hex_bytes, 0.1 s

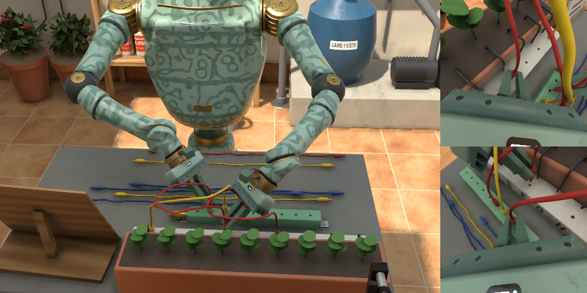R -64 920 1075, 56 71 -43, -61 1 -79, 11. L -8 910 968, -64 70 -32, -45 -1 90, 11. Base. Camera 993, -2 57 82, 100 3 0

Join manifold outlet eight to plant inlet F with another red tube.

7EB7FC814800800800FFF7DF805816800800800FFF800800800
